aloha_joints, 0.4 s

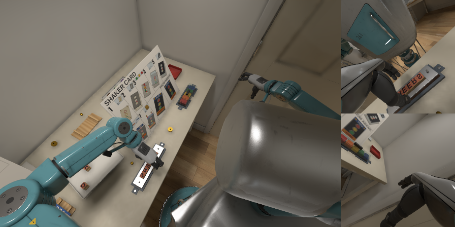R joints -48 56 55 130 40 -47 24, 398 -522 931, 29 -25 -92, 95 -7 32, 96, tips 15 -12 123, 21 106 124, 4 106 125. L joints 94 36 -100 107 120 -74 -88, 352 101 873, 1 -1 -100, 87 49 0, 57, tips 15 -11 124, 21 -83 125, 5 -83 125. Torso joints 257. Base. Camera 167 146 1528, 43 -33 -84, -55 -83 4
[1.646, 0.620, -1.741, 1.865, 2.088, -1.284, -1.531, 0.59, 0.015, -0.011, 0.124, 0.021, -0.083, 0.125, 0.005, -0.083, 0.125, -0.841, 0.975, 0.968, 2.270, 0.707, -0.815, 0.411, 1.00, 0.015, -0.012, 0.123, 0.021, 0.106, 0.124, 0.004, 0.106, 0.125, 0.257, 0.000, 0.000, 0.000]

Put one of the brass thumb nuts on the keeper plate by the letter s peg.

[1.648, 0.620, -1.737, 1.866, 2.093, -1.290, -1.528, 0.62, 0.015, -0.007, 0.125, 0.020, -0.087, 0.125, 0.004, -0.078, 0.124, -0.841, 0.975, 0.969, 2.270, 0.707, -0.815, 0.411, 1.00, 0.015, -0.012, 0.123, 0.021, 0.106, 0.124, 0.004, 0.106, 0.125, 0.257, 0.000, 0.000, 0.000]
